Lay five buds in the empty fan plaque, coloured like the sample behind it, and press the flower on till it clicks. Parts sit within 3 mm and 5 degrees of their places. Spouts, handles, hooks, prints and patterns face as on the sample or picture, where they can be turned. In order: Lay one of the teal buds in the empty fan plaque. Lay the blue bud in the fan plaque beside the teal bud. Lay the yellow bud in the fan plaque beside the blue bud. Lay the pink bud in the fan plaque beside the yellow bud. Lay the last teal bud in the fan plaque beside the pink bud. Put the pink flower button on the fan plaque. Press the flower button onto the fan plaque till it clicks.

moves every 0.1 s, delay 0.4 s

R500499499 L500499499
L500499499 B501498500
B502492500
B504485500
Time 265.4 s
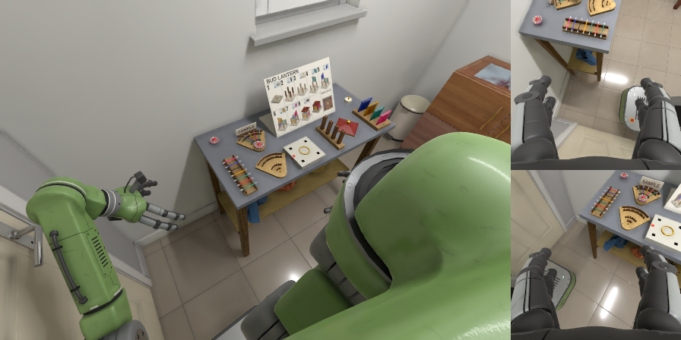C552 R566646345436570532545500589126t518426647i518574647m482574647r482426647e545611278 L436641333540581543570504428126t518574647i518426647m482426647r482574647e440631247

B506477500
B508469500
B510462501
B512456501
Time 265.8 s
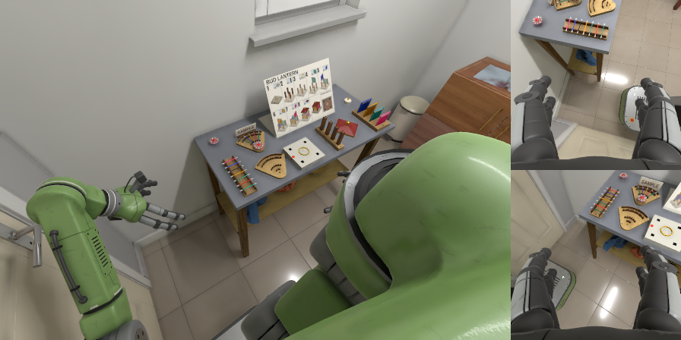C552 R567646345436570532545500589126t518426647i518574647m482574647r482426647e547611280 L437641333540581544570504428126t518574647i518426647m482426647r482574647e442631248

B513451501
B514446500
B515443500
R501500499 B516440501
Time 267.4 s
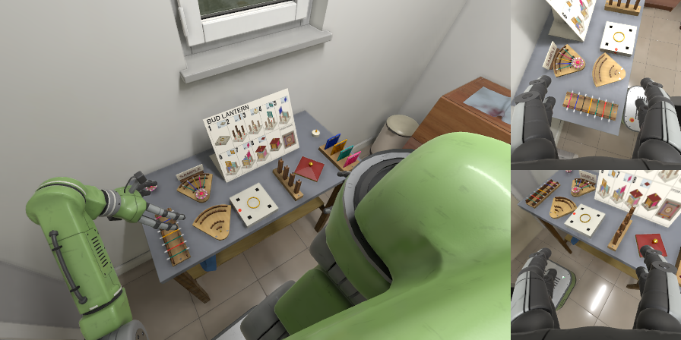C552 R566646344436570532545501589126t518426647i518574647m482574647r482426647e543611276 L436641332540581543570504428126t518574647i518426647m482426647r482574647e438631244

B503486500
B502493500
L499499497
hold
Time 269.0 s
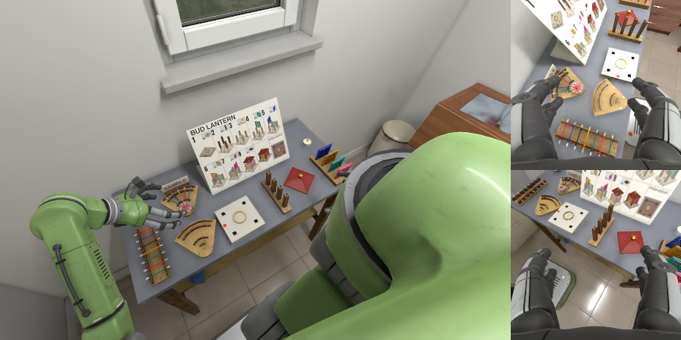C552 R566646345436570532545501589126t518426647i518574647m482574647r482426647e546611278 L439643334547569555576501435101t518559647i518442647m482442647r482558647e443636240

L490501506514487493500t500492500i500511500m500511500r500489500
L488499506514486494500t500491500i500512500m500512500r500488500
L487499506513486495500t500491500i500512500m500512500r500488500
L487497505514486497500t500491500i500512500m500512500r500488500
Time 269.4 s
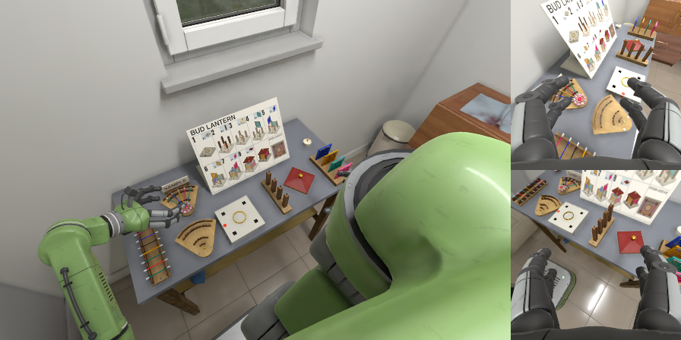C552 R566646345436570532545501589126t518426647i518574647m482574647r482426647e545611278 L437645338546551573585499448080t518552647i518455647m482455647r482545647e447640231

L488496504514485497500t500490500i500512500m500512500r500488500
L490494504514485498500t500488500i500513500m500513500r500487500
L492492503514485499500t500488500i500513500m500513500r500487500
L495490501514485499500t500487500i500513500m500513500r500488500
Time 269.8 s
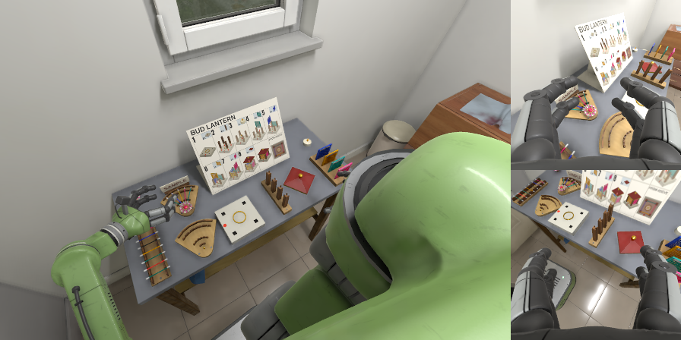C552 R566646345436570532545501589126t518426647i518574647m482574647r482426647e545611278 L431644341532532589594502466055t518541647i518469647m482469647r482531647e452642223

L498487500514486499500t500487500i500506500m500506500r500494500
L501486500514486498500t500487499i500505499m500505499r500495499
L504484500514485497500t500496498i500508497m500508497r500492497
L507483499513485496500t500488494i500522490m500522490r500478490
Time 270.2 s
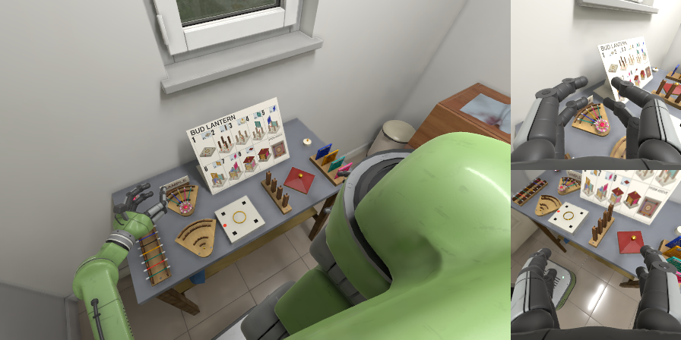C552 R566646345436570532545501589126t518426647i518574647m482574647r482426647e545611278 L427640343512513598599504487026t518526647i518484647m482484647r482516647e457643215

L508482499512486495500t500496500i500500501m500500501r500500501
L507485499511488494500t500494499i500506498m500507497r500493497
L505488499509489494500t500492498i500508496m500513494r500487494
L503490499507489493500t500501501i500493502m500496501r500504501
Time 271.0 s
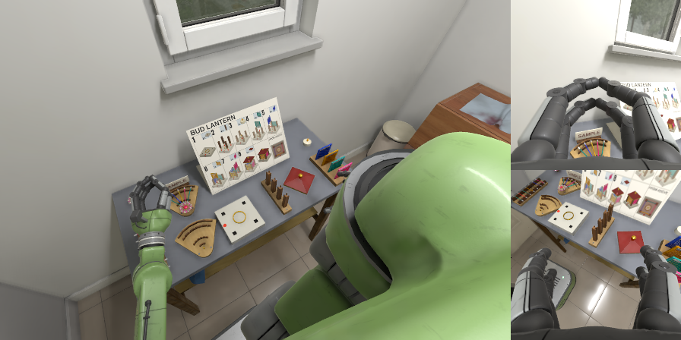C552 R566646345436570532545501589126t518426647i518574647m482574647r482426647e545611278 L429629343475483595597492524000t518509645i518497644m482494645r482506645e457641207

L487510496500485487500
L485514494499485487500
L484517493498485487500
L485519492496485487500
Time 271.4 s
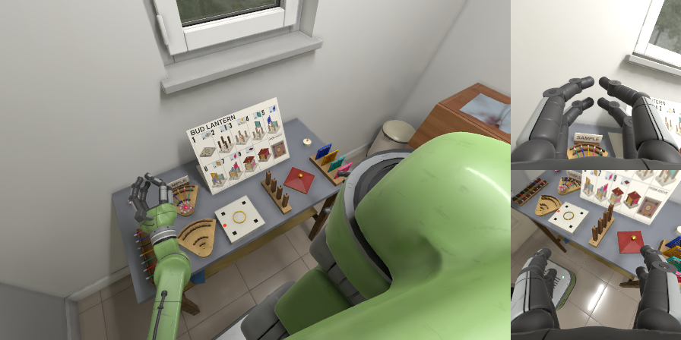C552 R566646345436570532545501589126t518426647i518574647m482574647r482426647e545611278 L427628343454483587588475541006t518512647i518490647m482489646r482511647e456637211

L485520490496485488500
L486522488496486488500
L486523487495486487500
L487524486494486487500
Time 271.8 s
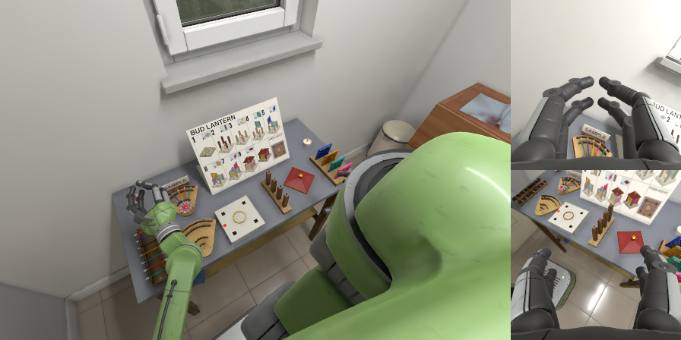C552 R566646345436570532545501589126t518426647i518574647m482574647r482426647e545611278 L419636340432498573568460562006t518511647i518489647m482489646r482511647e456636217

L488525485494486487500
L490525483494485487500
L492524482493486488500
L494524481493486488500
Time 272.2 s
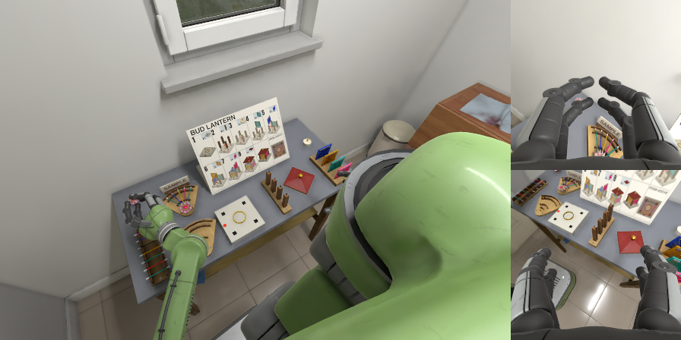C552 R566646345436570532545501589126t518426647i518574647m482574647r482426647e545611278 L413647334420516557545454576006t518511647i518489647m482489646r482511647e456636222

L495525481493486487500
L496524480493486487500
L499523479493487488500
L502522478493487488500
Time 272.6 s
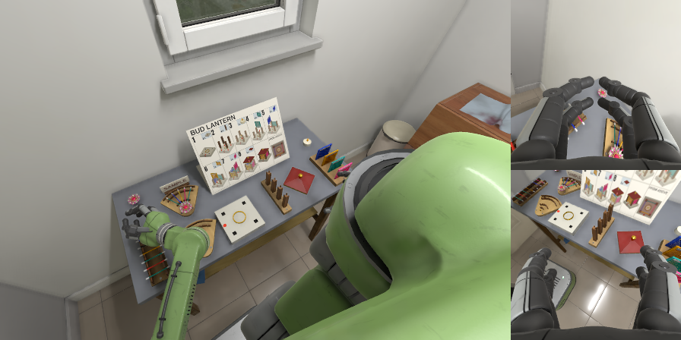C552 R566646345436570532545501589126t518426647i518574647m482574647r482426647e545611278 L410657327415533540523456586006t518511647i518489647m482489646r482511647e456635225

L504521478492487487500
L506520478492487487500
L507518478492486488500
L509517478492486488500
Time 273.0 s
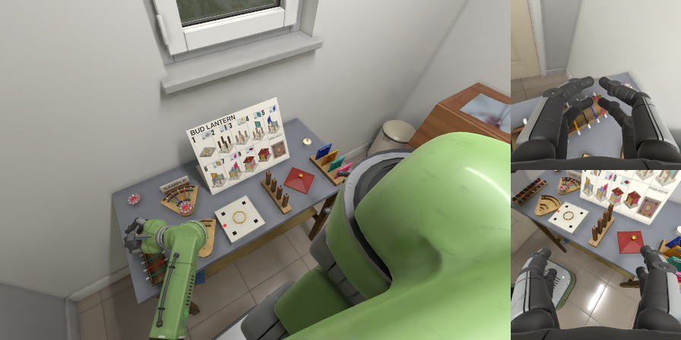C552 R566646345436570532545501589126t518426647i518574647m482574647r482426647e545611278 L409668318417552519498463593006t518511647i518489647m482489646r482511647e457634229

L512515479492487487500
L514513480493488487500
L513510481493489489500
L511508484494490491500
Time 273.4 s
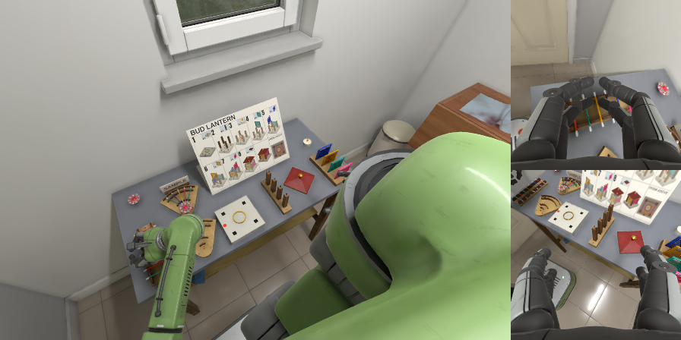C552 R566646345436570532545501589126t518426647i518574647m482574647r482426647e545611278 L413678307428569493470478593006t518511647i518489647m482489646r482511647e456632234

L508505489496493493500
L505504493497496496500
hold
hold
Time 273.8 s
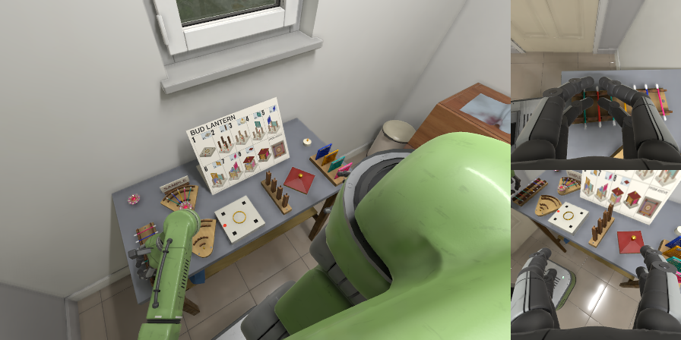C552 R566646345436570532545501589126t518426647i518574647m482574647r482426647e545611278 L419683300441577477455492589006t518511647i518489647m482489646r482511647e456630237

L500499499
hold
L500499498
L499499497
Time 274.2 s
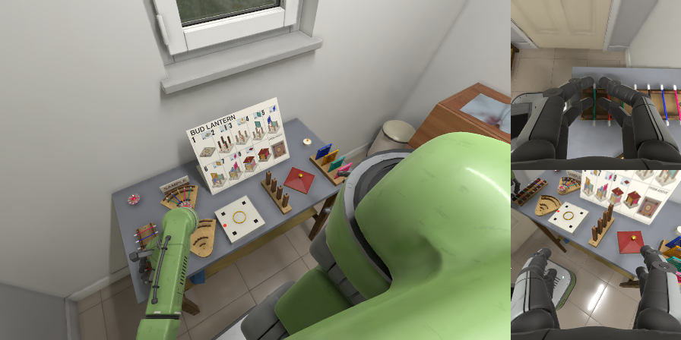C552 R566646345436570532545501589126t518426647i518574647m482574647r482426647e545611278 L421684298446579471450497586006t518511647i518489647m482489646r482511647e455629239

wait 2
L499501499500499500500
L498506497
L496511494
L497512495
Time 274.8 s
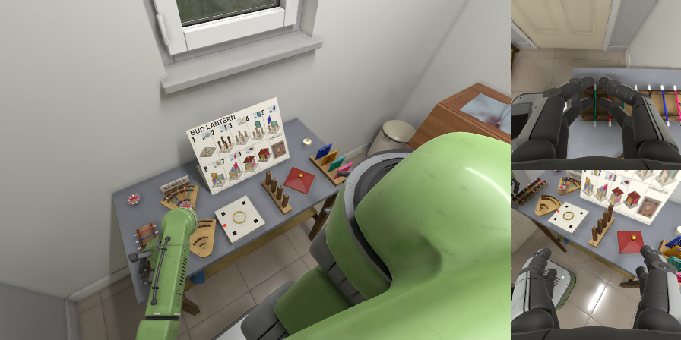C552 R566646345436570532545501589126t518426647i518574647m482574647r482426647e545611278 L421684297446579471450497586006t518511647i518489647m482489646r482511647e455629238

L498511497
L499508499
L500505499
hold
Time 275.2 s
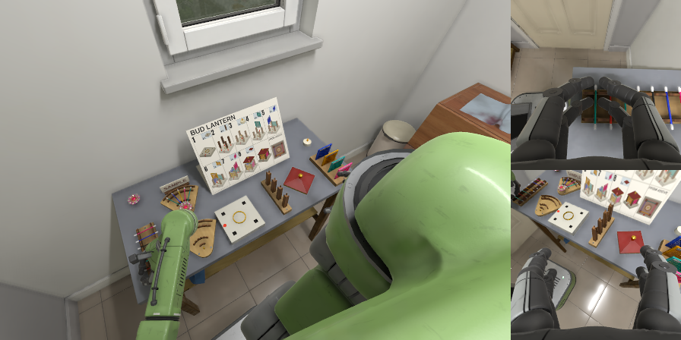C552 R566646345436570532545501589126t518426647i518574647m482574647r482426647e545611278 L420687296446579471449497586006t518511647i518489647m482489646r482511647e455630237

L500501499500500499500
hold
hold
Lt500495500i500505500m500504500r500495500
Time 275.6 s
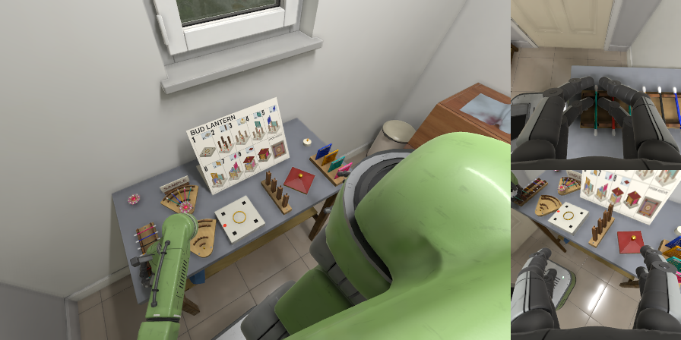C552 R566646345436570532545501589126t518426647i518574647m482574647r482426647e545611278 L419690296446579471449497586006t518511647i518489647m482489646r482511647e455631238

hold
Lt500495500i500505500r500495500
L500501498t500496500i500504500m500502500r500499500
Lt500497498i500505497m500505498r500494497
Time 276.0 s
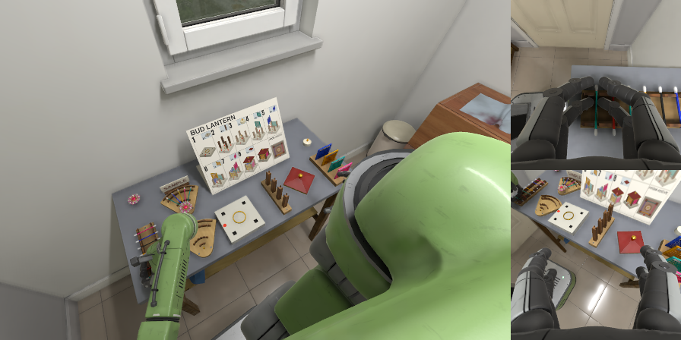C552 R566646345436570532545501589126t518426647i518574647m482574647r482426647e545611278 L419690296447579471449498586006t518511647i518489647m482489646r482511647e455631238

Lt500496497i500507496m500506497r500492496
L500498498500501500500t500498498i500505497m500504498r500494497
L500493499500503500500
L502489502500507500500
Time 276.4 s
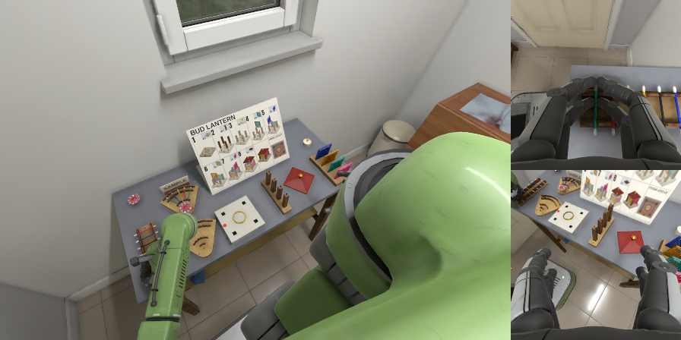C552 R566646345436570532545501589126t518426647i518574647m482574647r482426647e545611278 L419690296447579471449497586000t518507647i518493647m482491647r482509647e455631238

L505487505500512500500
L507488510500516500500r500495498
L510492514499518500500
L513496519499518500500
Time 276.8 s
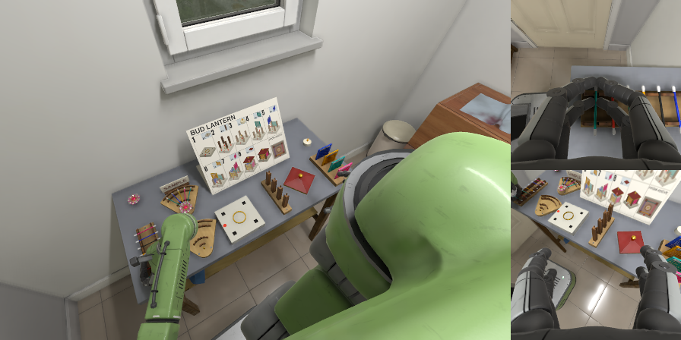C552 R566646345436570532545501589126t518426647i518574647m482574647r482426647e545611278 L420689296446579472452498588000t518507646i518494646m482492646r482508646e455631236

L516498523500519500500
L518498526500519500500
L519499528500519500500
L519500527500519500500
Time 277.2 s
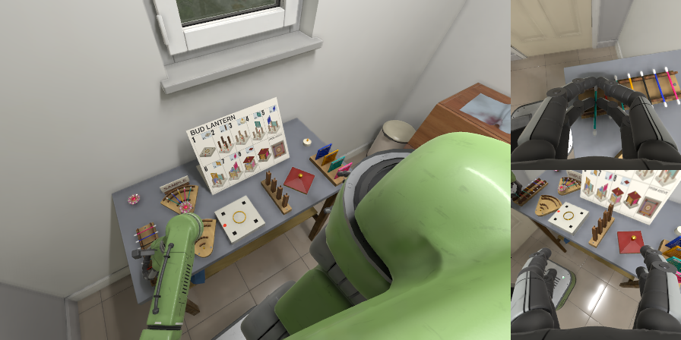C552 R566646345436570532545501589126t518426647i518574647m482574647r482426647e545611278 L422685301441579483471498596000t518507646i518494646m482492646r482508646e456631235

L519501526500519499500t500498499i500503498
L517502524500519499500
L515503521500519500500
L512503516500518500500
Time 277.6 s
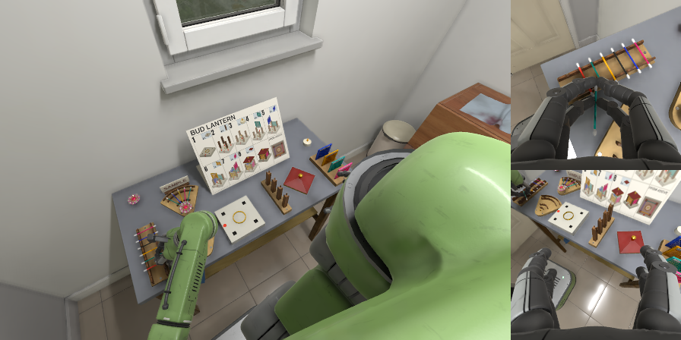C552 R566646345436570532545501589126t518426647i518574647m482574647r482426647e545611278 L430684313439579499498499600000t518507646i518494646m482492646r482508646e458631237

L508503511500517499500
L505505506501513499500
L503507503501508499500
L501508501500505500500
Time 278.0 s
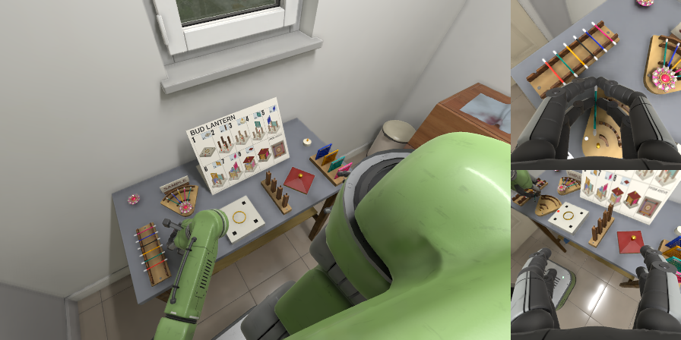C552 R566646345436570532545501589126t518426647i518574647m482574647r482426647e545611278 L438685325441579517529501596000t518507646i518494646m482492646r482508646e460631238

L500507500500502500500
L500505499i500504499
hold
hold
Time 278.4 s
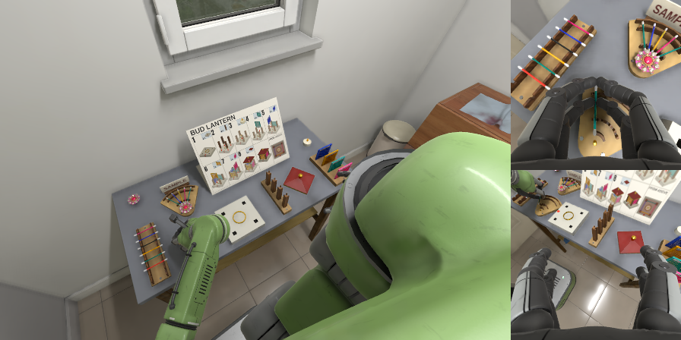C552 R566646345436570532545501589126t518426647i518574647m482574647r482426647e545611278 L440688329446580527545500589000t518507646i518494646m482492646r482508646e460633236

hold
L498497499
L498495500
L499498500
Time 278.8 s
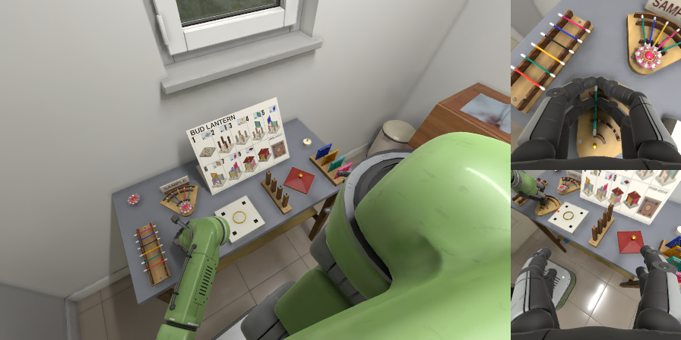C552 R566646345436570532545501589126t518426647i518574647m482574647r482426647e545611278 L440690329446580527546500589000t518507646i518494646m482492646r482508646e459633236

L499501499
L500502499
hold
hold
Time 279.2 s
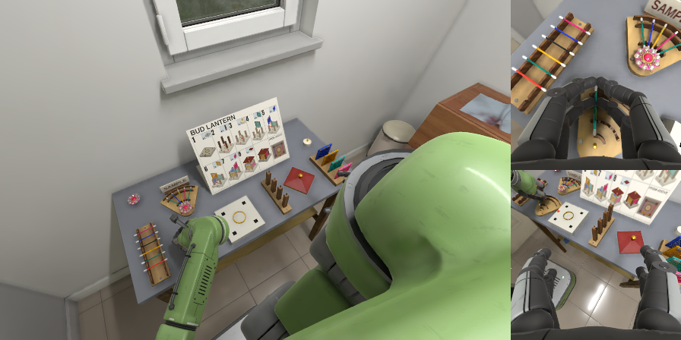C552 R566646345436570532545501589126t518426647i518574647m482574647r482426647e545611278 L440689329446580527546500589000t518507646i518494646m482492646r482508646e459633236

hold
Li500503498r500496498
Lt500501500i500499499m500501499r500499499
Lt500504500i500496500m500498500r500502500
Lt500504501i500495501m500497501r500503501
hold
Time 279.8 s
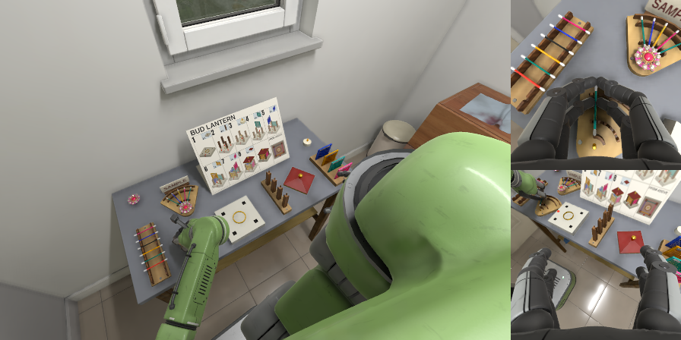C552 R566646345436570532545501589126t518426647i518574647m482574647r482426647e545611278 L440689329446580527545500589000t518507646i518494646m482492646r482508646e459633236

Lr500502500
L499497499500499500500r500501500
L498494498500497500500
L495491498500493500500
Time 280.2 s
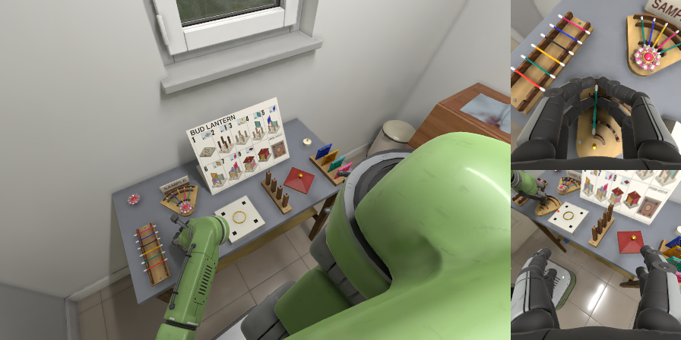C552 R566646345436570532545501589126t518426647i518574647m482574647r482426647e545611278 L440689329446580527545500589004t518511646i518490646m482490647r482510647e459633236

L491490499500488501500
L486490499500484501500
L481493499500482501500
L475495499499481501500
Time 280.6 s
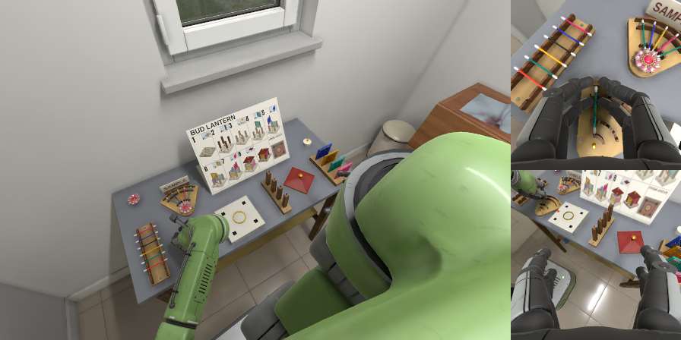C552 R566646345436570532545501589126t518426647i518574647m482574647r482426647e545611278 L439687329445580525541500591006t518511647i518489647m482489647r482511647e460632238

L469497499499481501500
L466498499500481501500
L464498499500481501500
L464499499499481501500
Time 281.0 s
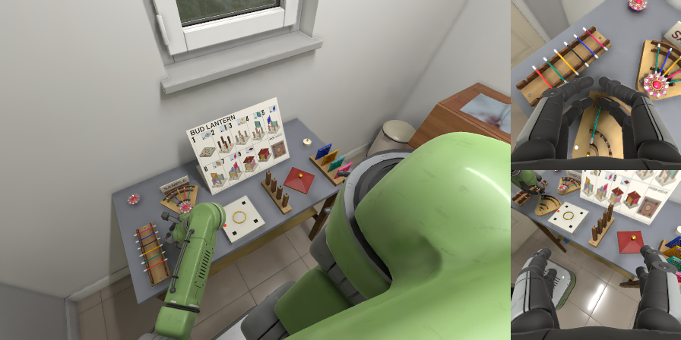C552 R566646345436570532545501589126t518426647i518574647m482574647r482426647e545611278 L433685328440579512520501598006t518511647i518489647m482489647r482511647e460630243

L465500499500481501500
L469501499500482501500
L473502498500482501500
L478502499500482501500
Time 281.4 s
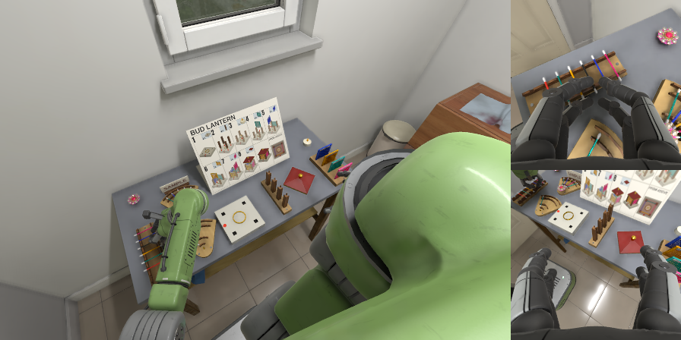C552 R566646345436570532545501589126t518426647i518574647m482574647r482426647e545611278 L416684328438578491488502599006t518511647i518489647m482489647r482511647e455625257

L484502499500484501500
L491504499500488501500
L495509498500492501500
L498510498500496500500
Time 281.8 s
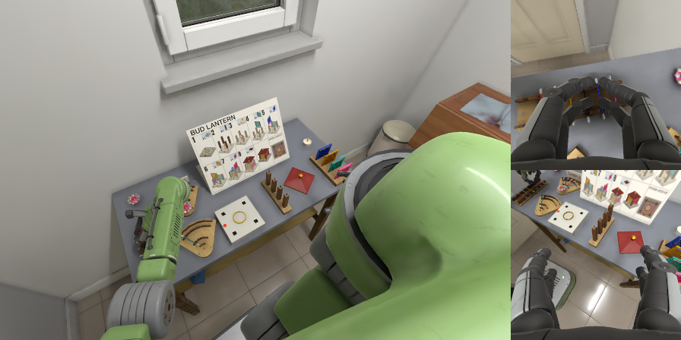C552 R566646344436570532545501589126t518426647i518574647m482574647r482426647e545611278 L405685327441577476464502593006t518511647i518489647m482489647r482511647e451621265

L499508499
L500505499
hold
hold
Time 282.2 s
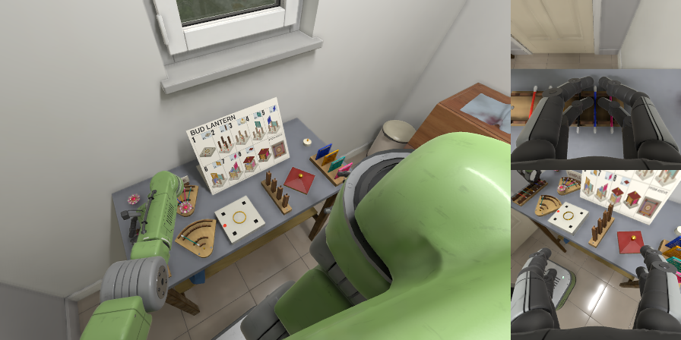C552 R566646344436570532545501589126t518426647i518574647m482574647r482426647e545611278 L402688326445576466449502586006t518511647i518489647m482489647r482511647e447616274

hold
hold
hold
hold
